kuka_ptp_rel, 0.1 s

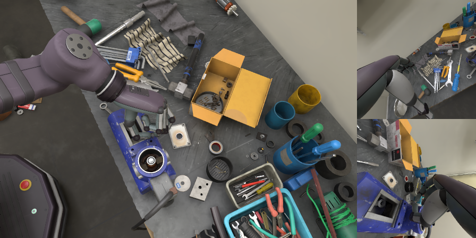R joints -35 39 -22 89 -67 58 56, 704 -205 131, -10 -58 -81, 97 -23 4, 0, tips 17 32 122, 17 53 123, 7 37 70, -9 35 61, -23 34 55. L joints -21 11 6 81 -36 63 29, 611 175 333, 0 0 -100, -100 0 0, 114, tips 15 24 137, 21 -109 141, 4 -109 140, -13 -110 136, -28 -111 118. Torso joints 278. Camera 622 -392 690, 26 33 -91, 87 -49 7

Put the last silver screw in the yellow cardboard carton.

R: PTP_REL {A1 0.28, A2 -0.25, A3 0.00, A4 -0.01, A5 -1.36, A6 -2.20, A7 -0.87}
R: GRIP(0.2)
